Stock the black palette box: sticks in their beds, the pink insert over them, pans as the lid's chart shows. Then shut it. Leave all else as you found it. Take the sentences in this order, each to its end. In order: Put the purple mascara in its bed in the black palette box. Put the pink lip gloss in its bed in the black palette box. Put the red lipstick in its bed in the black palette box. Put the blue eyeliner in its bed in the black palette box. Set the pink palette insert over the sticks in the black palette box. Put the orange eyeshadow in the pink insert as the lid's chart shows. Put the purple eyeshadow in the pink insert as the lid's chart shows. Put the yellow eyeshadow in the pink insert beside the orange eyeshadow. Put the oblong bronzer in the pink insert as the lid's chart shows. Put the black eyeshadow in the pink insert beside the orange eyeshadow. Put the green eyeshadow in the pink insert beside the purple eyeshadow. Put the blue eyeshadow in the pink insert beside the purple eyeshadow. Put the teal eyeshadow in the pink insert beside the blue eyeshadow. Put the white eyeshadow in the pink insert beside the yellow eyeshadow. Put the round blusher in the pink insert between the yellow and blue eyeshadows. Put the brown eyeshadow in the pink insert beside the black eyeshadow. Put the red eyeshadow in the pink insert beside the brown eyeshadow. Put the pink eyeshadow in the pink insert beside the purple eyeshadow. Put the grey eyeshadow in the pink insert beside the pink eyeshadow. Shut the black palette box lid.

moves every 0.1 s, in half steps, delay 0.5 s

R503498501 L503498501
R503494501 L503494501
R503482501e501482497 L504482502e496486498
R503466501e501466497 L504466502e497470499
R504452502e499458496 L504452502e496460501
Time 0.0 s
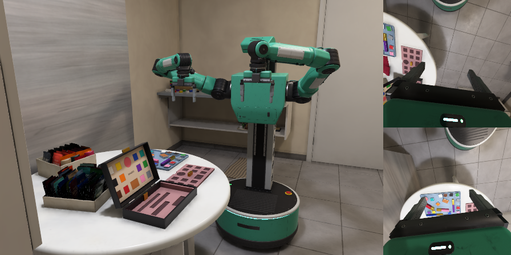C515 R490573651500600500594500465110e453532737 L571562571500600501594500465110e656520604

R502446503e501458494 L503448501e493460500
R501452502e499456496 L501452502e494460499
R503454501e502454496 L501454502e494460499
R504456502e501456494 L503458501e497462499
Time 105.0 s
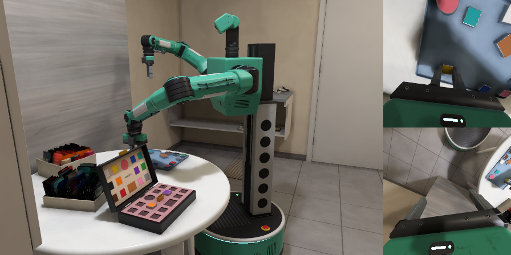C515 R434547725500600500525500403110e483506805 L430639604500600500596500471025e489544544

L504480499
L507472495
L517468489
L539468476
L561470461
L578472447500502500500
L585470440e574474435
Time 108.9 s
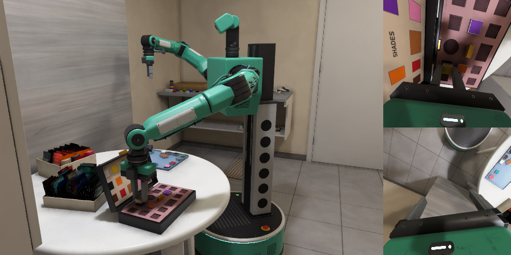C515 R434546725500600500525500403110e482506805 L458628478501600500590499457025e539540511

hold
hold
hold
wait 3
L501508502501502502500
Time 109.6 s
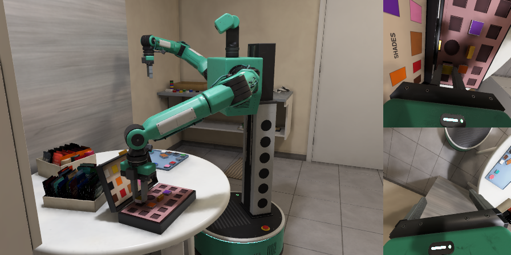C515 R434546725500600500525500403110e482506805 L458628479501600500590499457025e539540511

L501516502
L501516502
L501508502
L501504502
L501502502
hold
L501500502
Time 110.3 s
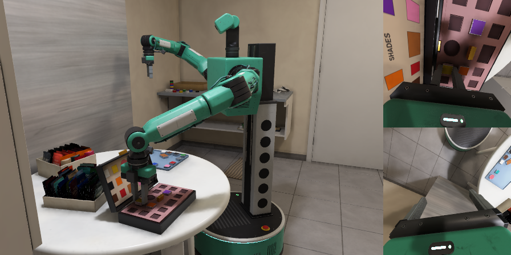C515 R434546725500600500525500403110e482506805 L458630479500600500590500457025e538541511

hold
hold
hold
L501500502500500500510
L501500502500500500507
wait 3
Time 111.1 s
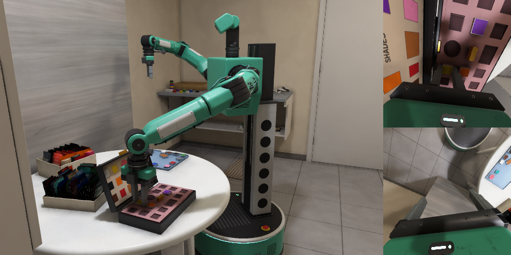C515 R434546725500600500525500403110e482506805 L458631479500600500590500457025e538542512

hold
L501488502
L501478502
L503468505
L510462510
L524462532500498500500
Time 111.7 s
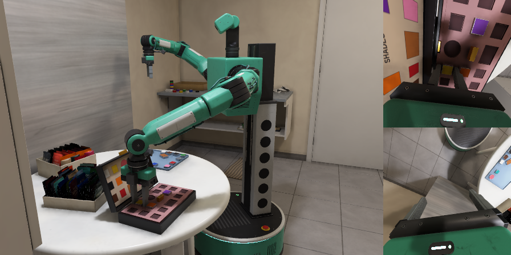C515 R434546725500600500525500403110e482506805 L457632479500600500590500457032e538542512

L538464559500494500508
L548470581500488500500e567480488
L553474595500482500500
L550478602500476500500
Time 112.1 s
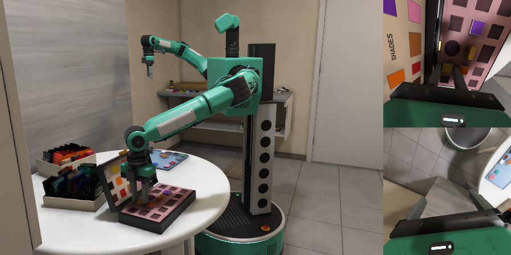C515 R434546725500600500525500403110e482506805 L458628479500600500590500457032e539541511

L548482605502472499500
L542486607502472499500
L537488611502472499500
L531490612502472499500
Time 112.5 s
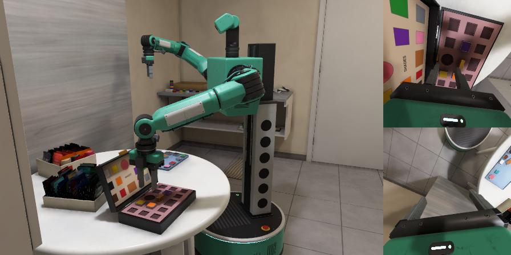C515 R434546725500600500525500403110e482506805 L464621491500600500592500461040e551537509

L525494611502472499500e491492501
L519498613502472499500e477488501
L515498614500472500500e465490502
L510502617500472500500e447490504
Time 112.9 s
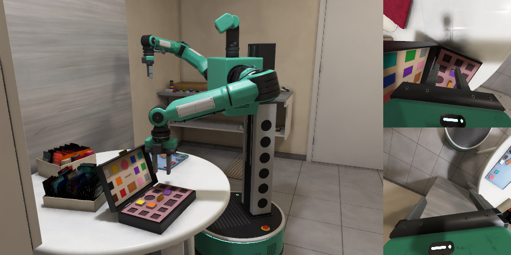C515 R434546725500600500525500403110e482505805 L474617513500600500598500479040e563537507

L503504614503472501500e437488507
L496506614503472501500e419486512
L493508614500472500500
L486512614500472500500
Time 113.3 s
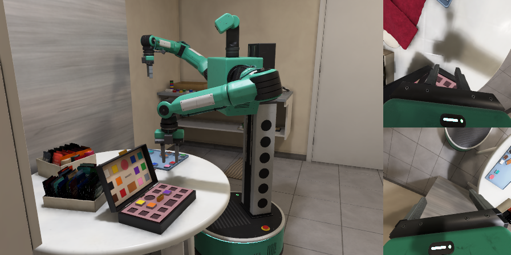C515 R434546725500600500525500403110e482506805 L479616537500600500600500500040e563536507

L482516612503472501500e389496537
L475516609503472501500
L471518607501472502500
L467522605501474502500
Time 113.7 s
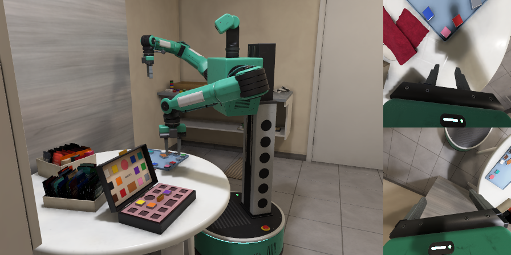C515 R434546725500600500525500403110e482505805 L480617562500600500598500521040e550533509

L465528601500476500500e391518567
L465528587500484500500e409516562
L468526570501492502500e431520555
L479522543501496502500e457516537
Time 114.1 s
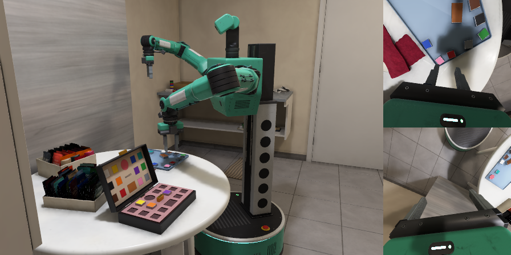C515 R434547725500600500525500403110e482506805 L475620586501600500591500541040e526532516

L490516524
L497510509
L498506504
L500504500
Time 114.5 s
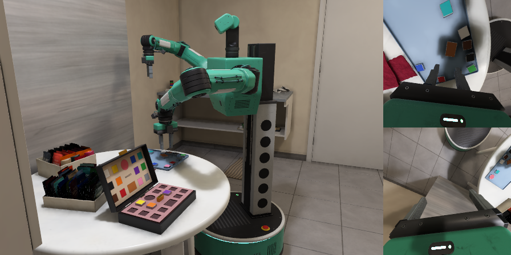C515 R434546725500600500525500403110e482506805 L467626608501600499583500556040e503536530

hold
hold
hold
hold
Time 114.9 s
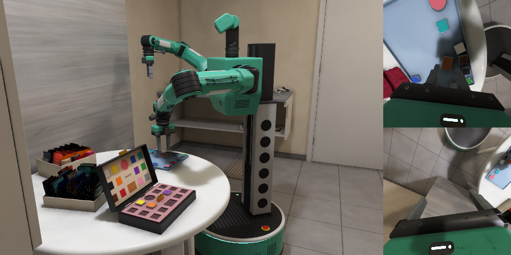C515 R434547725500600500525500403110e482506805 L464630615500600499582500557040e496538536

hold
hold
L502498496
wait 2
L502500499
hold
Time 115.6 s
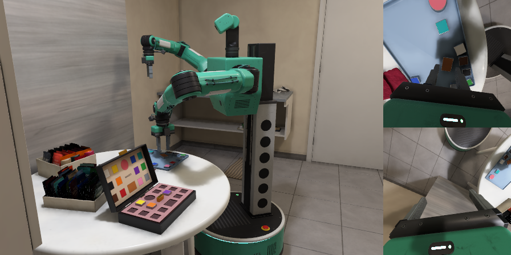C515 R434547725500600500525500403110e482506805 L464631615500600500582500557040e496539536

L502502499
L502516499
L502532499
L502534499
L502528499
